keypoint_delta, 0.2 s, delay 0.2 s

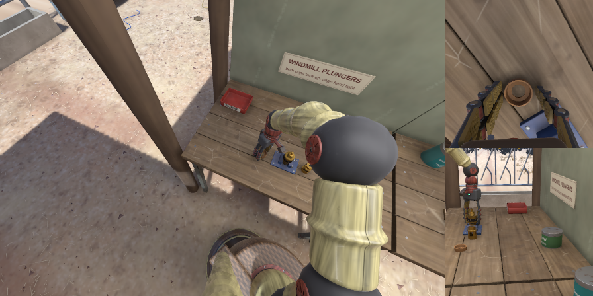R 213 812 402, 0 100 0, 84 0 54, 62. Base. Camera 1715, 0 88 47, 100 0 0

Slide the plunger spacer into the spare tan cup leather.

R503420500497501501501501496 B500500500
